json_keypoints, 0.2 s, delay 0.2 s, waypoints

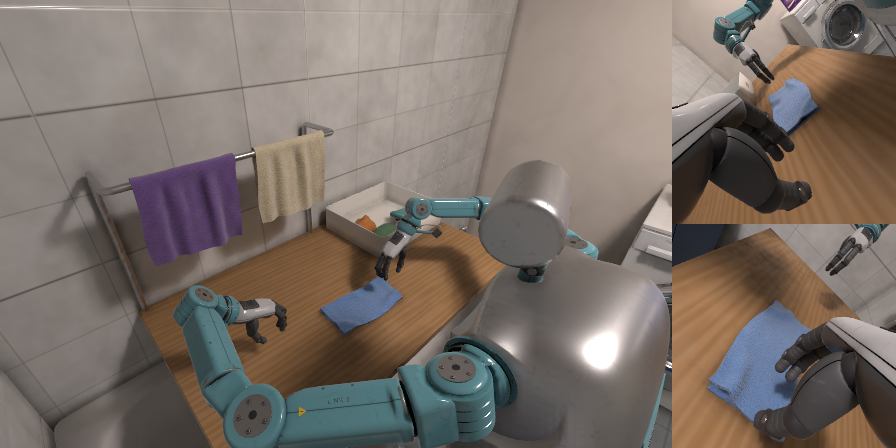R 514 -112 76, 0 3 -100, 9 100 3, 46, tips 15 16 125, 21 77 125, 4 77 125. L 545 315 103, -2 -23 -97, 6 97 -23, 36, tips 15 -21 124, 21 -72 125, 4 -72 125. Base. Camera 4 574 762, 64 -57 -51, -67 -74 -1
{"right": {"points": [514.0, -116.6, 196.4, 510.9, -145.1, 75.3, 516.9, -79.7, 77.6], "thumb": [15.1, 16.4, 124.6], "index": [21.4, 77.1, 125.4], "middle": [4.2, 77.2, 125.4]}, "left": {"points": [546.8, 342.0, 219.5, 546.4, 342.1, 96.3, 543.1, 287.4, 109.1], "thumb": [15.1, -21.0, 124.3], "index": [21.1, -72.2, 125.3], "middle": [4.0, -72.3, 125.3]}, "base": [0.0, 0.0, 0.000]}

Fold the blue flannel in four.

{"right": {"points": [516.9, -94.7, 164.2, 513.7, -123.3, 43.1, 519.9, -57.7, 45.4], "thumb": [15.2, 16.6, 124.6], "index": [21.4, 77.2, 125.4], "middle": [4.2, 77.0, 125.4]}, "left": {"points": [547.0, 340.7, 220.2, 546.4, 342.0, 96.9, 543.5, 286.7, 109.4], "thumb": [15.2, -20.7, 123.8], "middle": [4.0, -72.4, 124.6]}, "base": [0.0, -0.6, 0.000]}
